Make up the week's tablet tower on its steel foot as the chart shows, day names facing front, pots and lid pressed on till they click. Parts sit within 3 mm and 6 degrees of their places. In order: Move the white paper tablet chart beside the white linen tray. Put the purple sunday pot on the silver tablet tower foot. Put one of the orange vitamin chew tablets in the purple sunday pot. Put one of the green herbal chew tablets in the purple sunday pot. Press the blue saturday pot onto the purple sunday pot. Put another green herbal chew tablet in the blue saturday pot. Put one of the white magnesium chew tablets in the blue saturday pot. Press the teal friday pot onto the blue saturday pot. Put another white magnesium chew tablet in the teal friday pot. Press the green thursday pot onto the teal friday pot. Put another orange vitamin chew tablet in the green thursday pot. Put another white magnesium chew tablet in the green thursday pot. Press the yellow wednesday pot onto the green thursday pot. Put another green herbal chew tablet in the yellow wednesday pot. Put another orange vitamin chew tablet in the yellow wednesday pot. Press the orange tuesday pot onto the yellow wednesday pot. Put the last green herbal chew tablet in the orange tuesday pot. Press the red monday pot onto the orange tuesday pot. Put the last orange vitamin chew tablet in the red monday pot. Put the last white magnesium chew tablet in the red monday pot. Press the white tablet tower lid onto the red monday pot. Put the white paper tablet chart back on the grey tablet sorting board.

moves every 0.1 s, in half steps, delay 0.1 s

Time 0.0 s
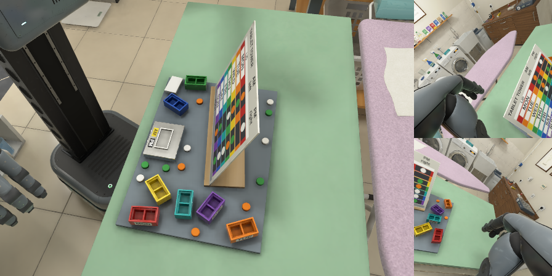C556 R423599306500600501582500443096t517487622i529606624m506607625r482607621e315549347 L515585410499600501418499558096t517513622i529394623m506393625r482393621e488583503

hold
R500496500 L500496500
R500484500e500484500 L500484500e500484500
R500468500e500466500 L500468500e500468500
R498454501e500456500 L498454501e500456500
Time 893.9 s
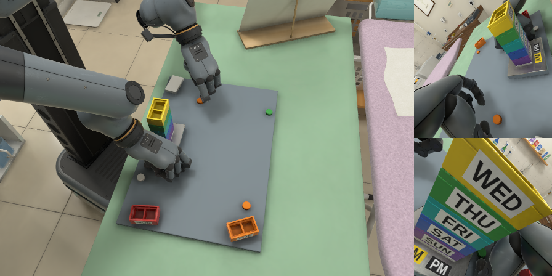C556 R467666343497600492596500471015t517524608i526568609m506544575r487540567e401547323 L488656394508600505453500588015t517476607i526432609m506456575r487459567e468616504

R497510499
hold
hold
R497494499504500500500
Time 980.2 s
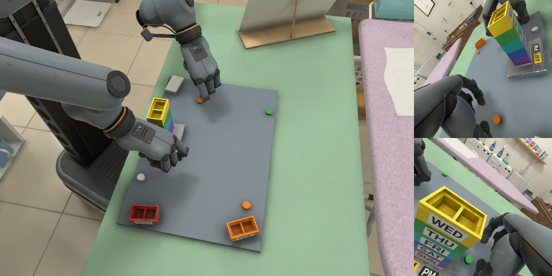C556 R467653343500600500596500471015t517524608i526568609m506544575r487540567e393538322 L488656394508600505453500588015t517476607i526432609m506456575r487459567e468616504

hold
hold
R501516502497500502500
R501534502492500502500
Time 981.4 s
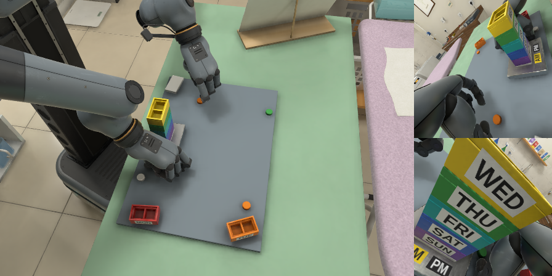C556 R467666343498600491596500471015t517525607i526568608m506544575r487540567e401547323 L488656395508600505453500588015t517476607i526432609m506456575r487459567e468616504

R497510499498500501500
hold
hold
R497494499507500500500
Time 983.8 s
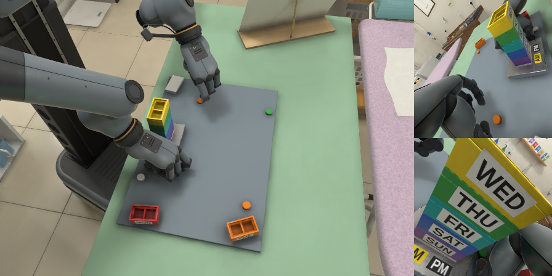C556 R467666343498600491596499471014t517525607i526568608m506544575r487540567e401548323 L488656395508600505453500588015t517476607i526432609m506456575r487459567e468616504

hold
R497494499504500500500
R496476498511500498500i500500501
R501452497512500497500
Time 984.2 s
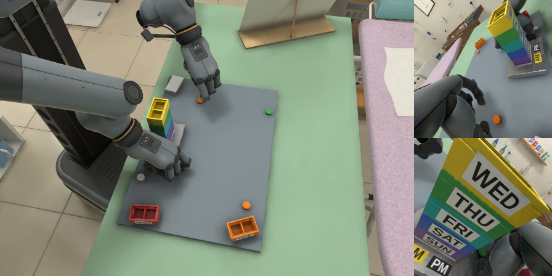C556 R467665343498600494596500471015t517524608i526568609m506544575r487540567e400547322 L488656394508600505453500588015t517476607i526432609m506456575r487459567e468616504

R499438498510500497500
R500446500
R501462502
R500482500
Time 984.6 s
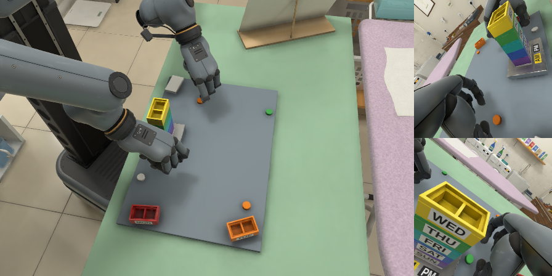C556 R467654343500600499596500470015t517524608i526568609m506544575r487540567e394539322 L488656394508600505453500588015t517476607i526432609m506456575r487459567e468616504

hold
R500500500
hold
R500502500
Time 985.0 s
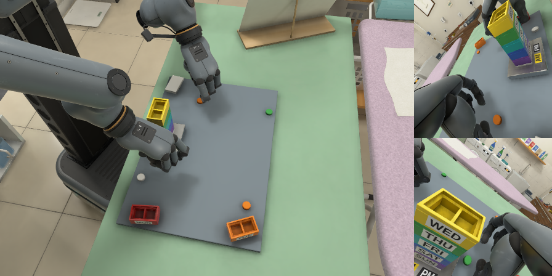C556 R467653343500600499596500470015t517524608i526568609m506544575r487540567e393537322 L488656394508600505453500588015t517476607i526432609m506456575r487459567e468616504

R500516500498500501500
R501534502494500501500
R499548503490500503500
R498552501490500503500
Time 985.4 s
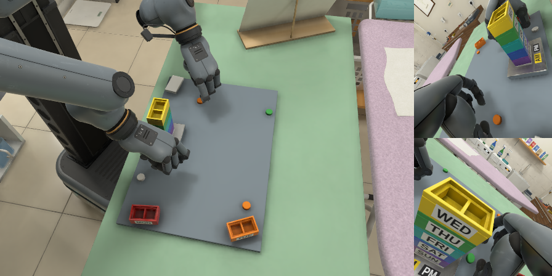C556 R467658343499600496596500471015t517524608i526568609m506544575r487540567e395540322 L488656394508600505453500588015t517476607i526432609m506456575r487459567e468616504

R501542502494500501500
R499530503496500500500
R500518500
R500514500
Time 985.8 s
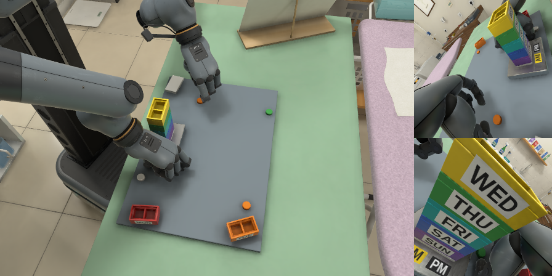C556 R467666343497600492596500470015t517524608i526568609m506544575r487540567e400547322 L488656394508600505453500588015t517476607i526432609m506456575r487459567e468616504

Ri500501500
hold
hold
R497492499504500500500
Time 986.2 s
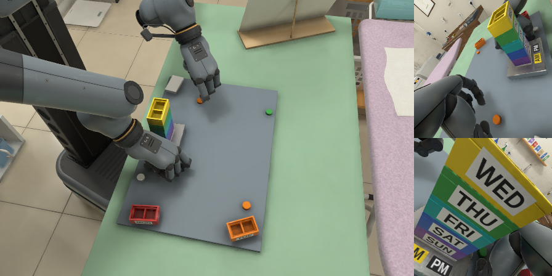C556 R467667343498600492596500471014t517525607i526567608m506544575r487540567e400548322 L488656394508600505453500588015t517476607i526432609m506456575r487459567e468616504

R499474498511500498500
R501452497512500497500
R499438498510500497500
R498446501
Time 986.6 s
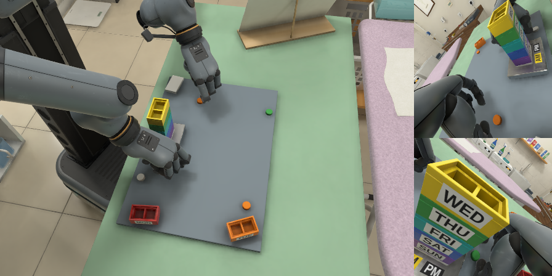C556 R467660343499600498596500470015t517524608i526568609m506544575r487540567e397544321 L488656394508600505453500588015t517476607i526432609m506456575r487459567e468616504

R499462503
R501482502501500502500
R502496499
hold
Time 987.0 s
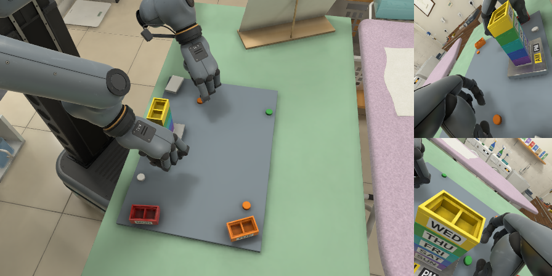C556 R467653343499600500596501470015t517524608i526568609m506544575r487540567e393537322 L488656394508600505453500588015t517476607i526432609m506456575r487459567e468616504

hold
R498516501496500500500
R498534501492500502500
R500548500490500503500
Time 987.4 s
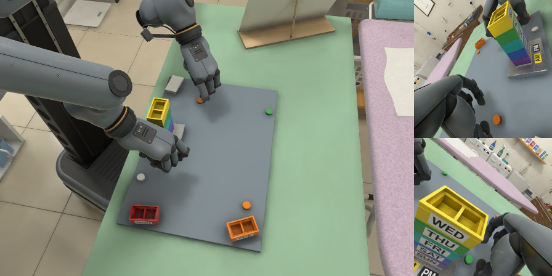C556 R467655343499600498596501470015t517524608i526568609m506544575r487540567e394538322 L488656394508600505453500588015t517476607i526432609m506456575r487459567e468616504

R502552499489500502500
R500544500491500501500
R498530501
R498518501497500499500
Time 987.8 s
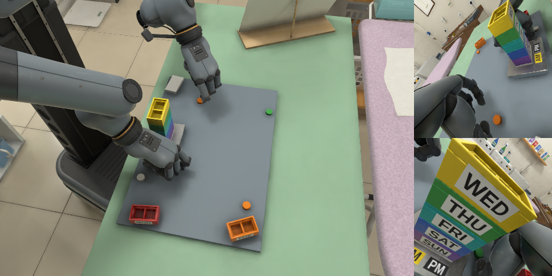C556 R467665343497600491596500470015t517524608i526568609m506544575r487540567e399546322 L489656394508600505453500588015t517476607i526432609m506456575r487459567e468616504

R498514501
hold
hold
R500508500i500500501
hold
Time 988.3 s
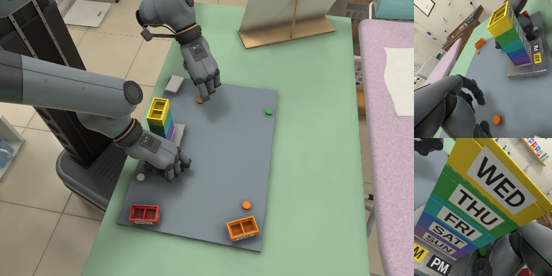C556 R467667343498600491595499470014t517525607i526568608m506544575r487540567e400549322 L488656394508600505453500588015t517476607i526432609m506456575r487459567e468616504

R498506501
R497492499506500499500
R499476498511500498500
R501452497512500497500
R499438498511500498500
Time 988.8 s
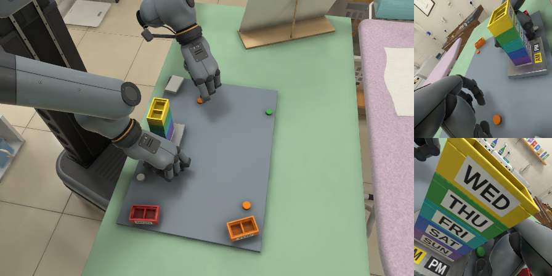C556 R467664343499600495595500470015t517524608i526568609m506544575r487540567e398547321 L489656394508600505453500588015t517476607i526432609m506456575r487459567e468616504

R498444501506500499500e479452503
R498462501e490466506
R502482499
R502496499
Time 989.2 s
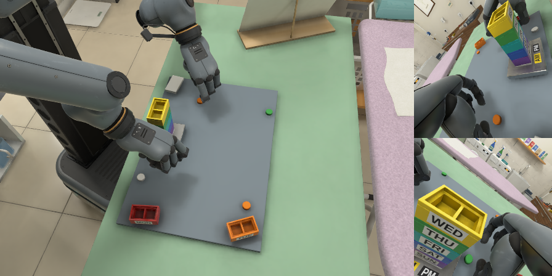C556 R467653343500600500595500470015t517524608i526568609m506544575r487540567e393538322 L488656394508600505453500588015t517476607i526432609m506456575r487459567e468616504

hold
hold
R499516503497500502500
R499534503492500502500
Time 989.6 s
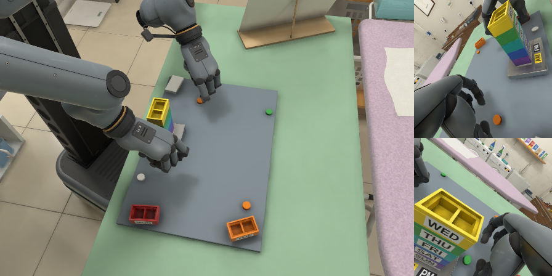C556 R467653343500600500595500470015t517524608i526568609m506544575r487540567e393537322 L488656394508600505453500588015t517476607i526432609m506456575r487459567e468616504

R501548502489500502500
R501554502489500502500
R499544503
R499530503496500500500
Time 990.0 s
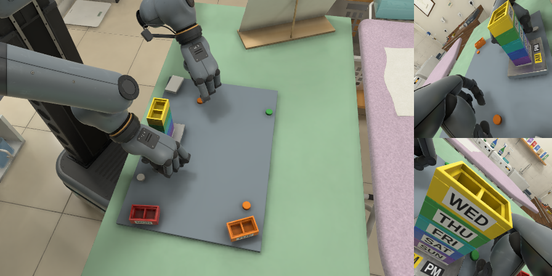C556 R467662343498600493595500470015t517524608i526568609m506544575r487540567e398545322 L488656394508600505453500588015t517476607i526432609m506456575r487459567e468616504

R500518500
R500512500
R498510501
hold
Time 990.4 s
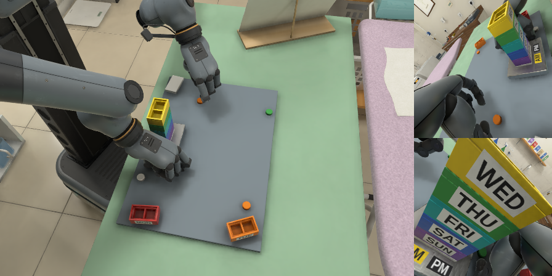C556 R467666343498600491595499470015t517524608i526568609m506544575r487540567e400548322 L488656394508600505453500588015t517476607i526432609m506456575r487459567e468616504

R497508499
hold
R497506499
R497492499505500501500i500501501
R497476499511500498500
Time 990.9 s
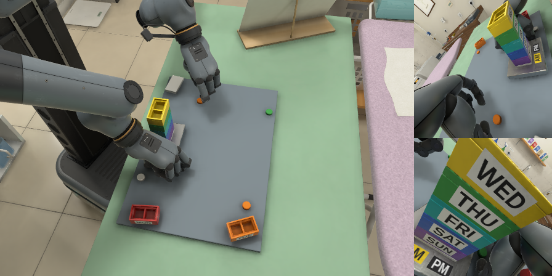C556 R467666343498600491595499470014t517525607i526568608m506544575r487540567e400548322 L488656394508600505453500588015t517476607i526432609m506456575r487459567e468616504

R501452497511498498500
R499438498511500498500
R500444500e481452504
R501462502
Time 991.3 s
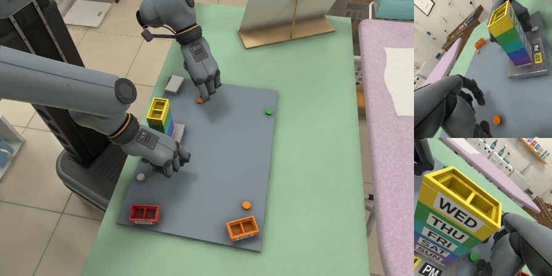C556 R467658343499600499596501470015t517524608i526568609m506544575r487540567e395541321 L488656394508600505453500588015t517476607i526432609m506456575r487459567e468616504

R501482502
R500496500
hold
hold
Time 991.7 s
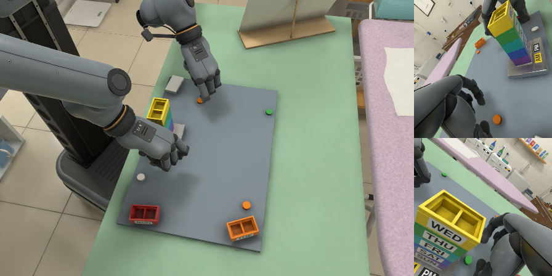C556 R467653343499600500595501470015t517524608i526568609m506544575r487540567e394537322 L489656394508600505453500588015t517476607i526432609m506456575r487459567e468616504

R500516500496500500500
R500534500491500501500
R500550500491500501500
R502554499492500502500
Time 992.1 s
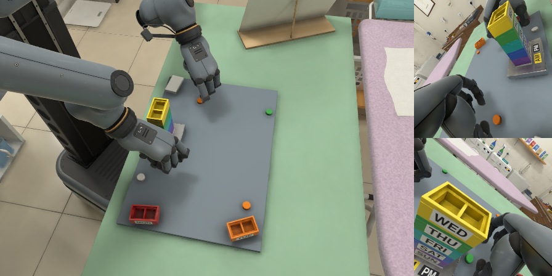C556 R467656343499600497595500470015t517524608i526568609m506544575r487540567e395540322 L488656394508600505453500588015t517476607i526432609m506456575r487459567e468616504

R500544500492500502500
R498530501
R500518500497500499500
R501512502
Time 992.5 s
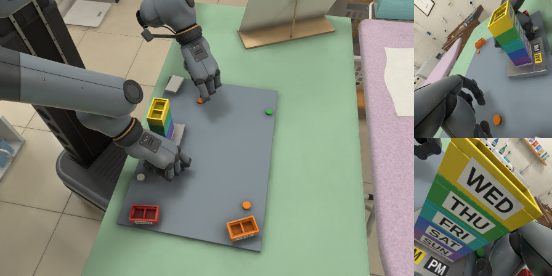C556 R467666343497600492595500470015t517524608i526568609m506544575r487540567e400547322 L488656394508600505453500588015t517476607i526432609m506456575r487459567e468616504

R498510501
hold
hold
R497494499504500500500
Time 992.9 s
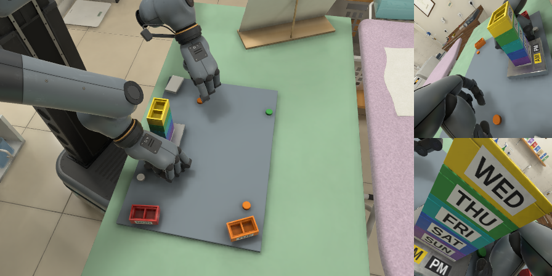C556 R467666343498600491595499470014t517525607i526568608m506544575r487540567e400548322 L488656394508600505453500588015t517476607i526432609m506456575r487459567e468616504

R497476499511500498500
R499452498512500497500
R499438498511500498500
R500444500e485452506
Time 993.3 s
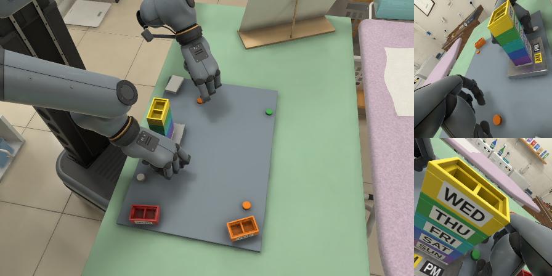C556 R467660343499600498595500470015t517524608i526569609m506544575r487540567e396544321 L488656394508600505453500588015t517476607i526432609m506456575r487459567e468616504

R501462502
R503482501
hold
hold
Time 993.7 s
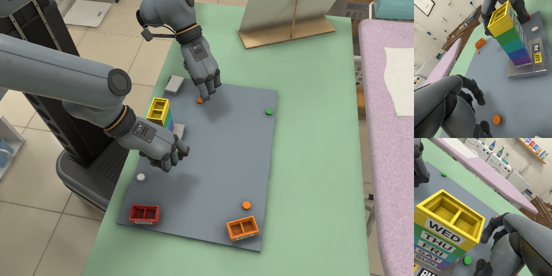C556 R467653343499600499595501470015t517524608i526569609m506544575r487540567e394537322 L488656394508600505453500588015t517476607i526432609m506456575r487459567e468616504

hold
R498516501497500499500
R499534503494500501500
R499550503490500503500
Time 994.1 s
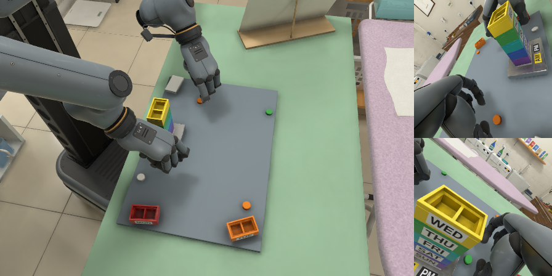C556 R467655343499600498595500470015t517524608i526569609m506544575r487540567e394538322 L488656394508600505453500588015t517476607i526432609m506456575r487459567e468616504

R498554501490500503500
R498542501492500502500
R498528501
R500518500497500499500
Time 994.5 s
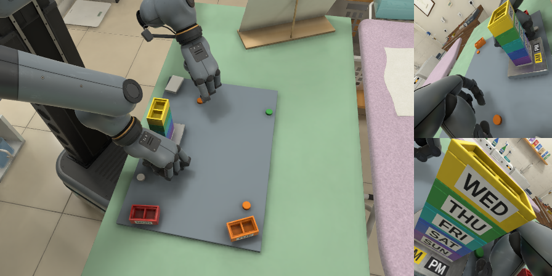C556 R467665343497600492595501470015t517524608i526569609m506544575r487540567e400546322 L489656394508600505453500588015t517476607i526432609m506456575r487459567e468616504

R500514500
R498510501
hold
hold
R498494501506500499500
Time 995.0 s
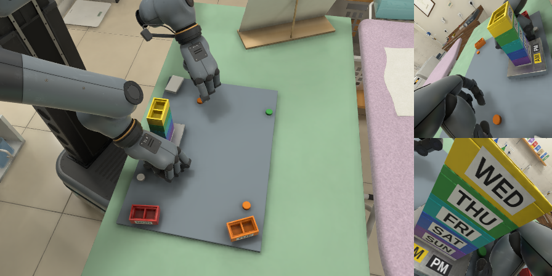C556 R467666343498600491595500470014t517525607i526568608m506544575r487540567e400548322 L488656394508600505453500588015t517476607i526432609m506456575r487459567e468616504

R499476498511500498500
R501452497511500498500
R499436498510500497500
R498444501e479454503
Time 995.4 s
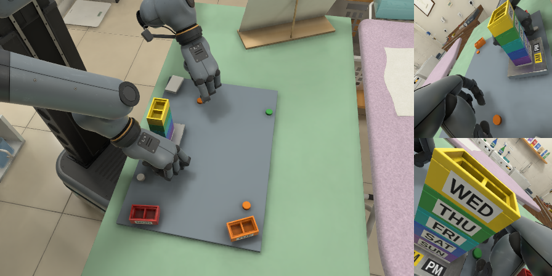C556 R467661343499600497595501470015t517524608i526568609m506544575r487540567e397544321 L488656394508600505453500588015t517476607i526432609m506456575r487459567e468616504

R498464501
R501482502
hold
hold
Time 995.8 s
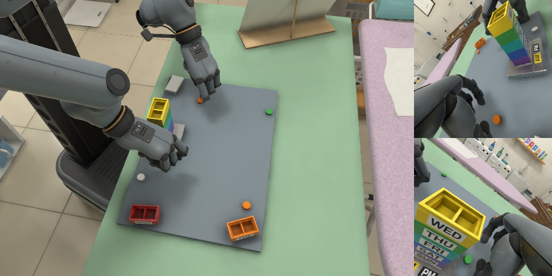C556 R467653343500600499595500470015t517524608i526568609m506544575r487540567e393537322 L488656394508600505453500588015t517476607i526432609m506456575r487459567e468616504

hold
R500516500498500501500
R500534500492500502500
R500550500490500503500
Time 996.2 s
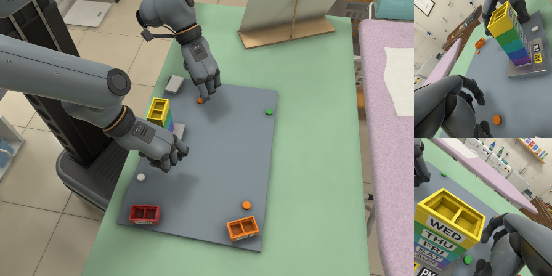C556 R467654343499600499595500470015t517524608i526568609m506544575r487540567e394538322 L488656394508600505453500588015t517476607i526432609m506456575r487459567e468616504

R503554501490500503500
R501544502494500501500
R498530501496500500500
R498518501
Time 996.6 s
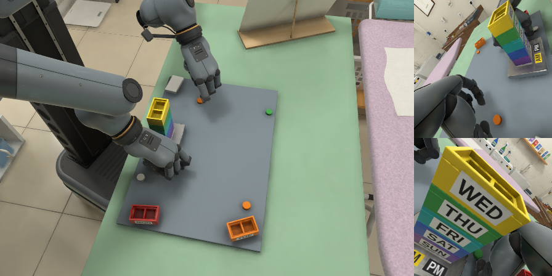C556 R467664343497600493595501470015t517524608i526568609m506544575r487540567e400546322 L489656394508600505453500588015t517476607i526432609m506456575r487459567e468616504

R498514501
hold
hold
Ri500500501
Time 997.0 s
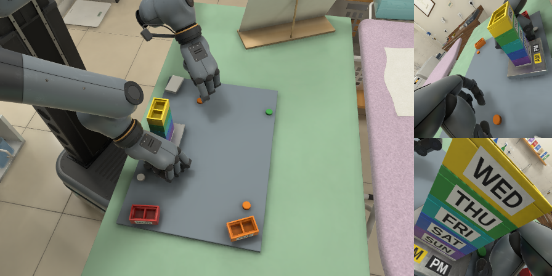C556 R467666343498600492595500470015t517525607i526568608m506544575r487540567e400548322 L488656394508600505453500588015t517476607i526432609m506456575r487459567e468616504

hold
R498506501
R498494501504498500500
R499476498510498497500
R501450497510500497500
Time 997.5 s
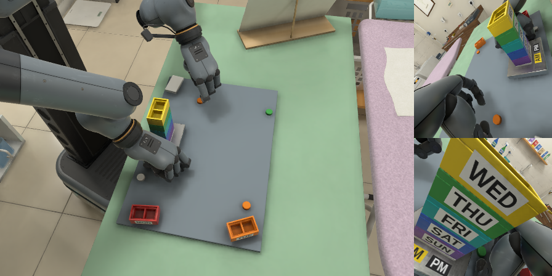C556 R467666343498600494596500471015t517524608i526568609m506544575r487540567e400547322 L488656394508600505453500588015t517476607i526432609m506456575r487459567e468616504

R499436498510500497500
R498446501506500499500e481454504
R498464501e492466507
R501482502
